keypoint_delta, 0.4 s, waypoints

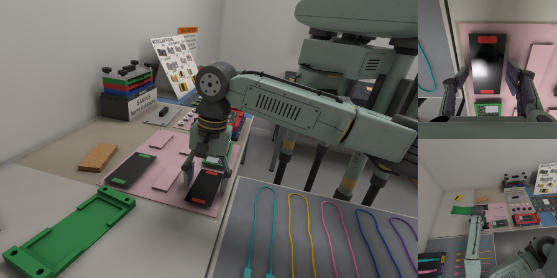R 26 358 465, 0 100 0, -96 0 27, 76. Base. Camera 381, 4 46 89, 100 -9 0

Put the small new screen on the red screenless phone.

R500500500483500504517500496 B500500500
